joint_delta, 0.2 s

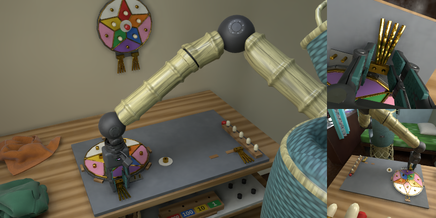R joints 123 -8 55 91 -49 -56 88, 632 277 821, -1 0 -100, 21 98 0, 34. Torso joints 487. Camera -221 667 1626, 72 -49 -49, -58 -81 -3

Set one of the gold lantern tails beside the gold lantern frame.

R500500500500500500500513
